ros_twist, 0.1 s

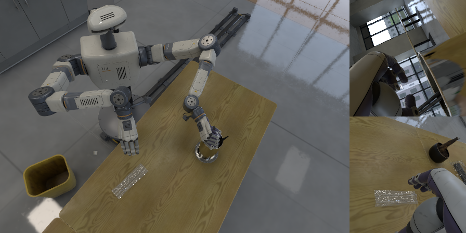R 574 33 967, 0 0 -100, 100 0 0, 96, tips 15 -12 123, 21 106 124, 4 106 125, -13 107 122, -28 104 102. L 665 419 960, 49 81 -31, -86 51 -1, 11, tips 17 -28 107, 18 -65 108, 7 -43 71, -10 -40 63, -22 -40 55. Base. Camera 985 41 1858, -47 20 -86, 26 96 8

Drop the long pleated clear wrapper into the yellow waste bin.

right_twist: {linear: {x: 0.000, y: 0.000, z: 0.000}, angular: {x: 0.00, y: 0.00, z: 0.00}}
right_gripper: {position: 0.096}
right_thumb: {thumb_x: 0.000, thumb_y: 0.000, thumb_z: 0.000}
right_index: {index_x: 0.000, index_y: 0.000, index_z: 0.000}
right_middle: {middle_x: 0.000, middle_y: 0.000, middle_z: 0.000}
right_ring: {ring_x: 0.000, ring_y: 0.000, ring_z: 0.000}
right_little: {little_x: 0.000, little_y: 0.000, little_z: 0.000}
left_twist: {linear: {x: 0.000, y: 0.000, z: 0.000}, angular: {x: 0.00, y: 0.00, z: 0.00}}
left_gripper: {position: 0.011}
left_thumb: {thumb_x: 0.000, thumb_y: 0.000, thumb_z: 0.000}
left_index: {index_x: 0.000, index_y: 0.000, index_z: 0.000}
left_middle: {middle_x: 0.000, middle_y: 0.001, middle_z: 0.010}
left_ring: {ring_x: 0.000, ring_y: 0.000, ring_z: 0.000}
left_little: {little_x: 0.000, little_y: 0.000, little_z: 0.000}
cmd_vel: {linear: {x: 0.000, y: 0.000}, angular: {z: 0.00}}
